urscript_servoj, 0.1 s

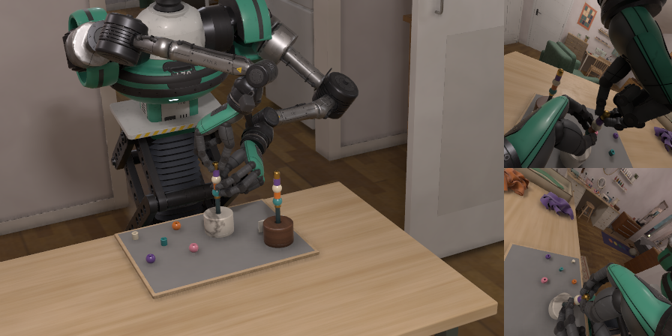R joints 119 0 -120 55 116 -115 166, 535 -77 166, 0 0 -100, -51 -86 0, 4, tips 15 36 124, 23 55 125, 6 55 125, -10 43 56, -22 42 51. L joints 52 36 -63 112 17 -37 115, 536 -71 114, 15 -89 -42, -99 -17 1, 9, tips 15 -33 124, 24 -56 125, 6 -58 125, -10 -43 56, -22 -42 51. Torso joints 220. Base. Camera 2057 -626 884, -84 35 -41, 40 91 -4
servoj([2.0790, 0.0061, -2.0961, 0.9645, 2.0212, -2.0124, 2.8915]) # right
rq_move(244) # right
set_thumb([0.015, 0.036, 0.124]) # right
set_index([0.023, 0.055, 0.125]) # right
set_middle([0.006, 0.055, 0.125]) # right
set_ring([-0.010, 0.043, 0.056]) # right
set_little([-0.022, 0.042, 0.051]) # right
servoj([0.9153, 0.6359, -1.0915, 1.9589, 0.3042, -0.6503, 2.0064]) # left
rq_move(231) # left
set_thumb([0.015, -0.033, 0.124]) # left
set_index([0.024, -0.056, 0.125]) # left
set_middle([0.006, -0.058, 0.125]) # left
set_ring([-0.010, -0.043, 0.056]) # left
set_little([-0.022, -0.042, 0.051]) # left
set_torso([0.220])
set_base([0.000, 0.000, 0.0000])

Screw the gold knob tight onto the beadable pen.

servoj([2.0792, 0.0064, -2.0958, 0.9661, 2.0185, -2.0109, 2.8857]) # right
rq_move(255) # right
set_thumb([0.016, 0.046, 0.121]) # right
set_index([0.022, 0.049, 0.123]) # right
set_middle([0.006, 0.051, 0.123]) # right
set_ring([-0.010, 0.042, 0.056]) # right
servoj([0.9152, 0.6345, -1.0917, 1.9577, 0.3033, -0.6501, 2.0067]) # left
rq_move(255) # left
set_thumb([0.015, -0.042, 0.121]) # left
set_index([0.023, -0.052, 0.123]) # left
set_middle([0.006, -0.053, 0.123]) # left
set_ring([-0.011, -0.043, 0.056]) # left
set_little([-0.022, -0.041, 0.051]) # left
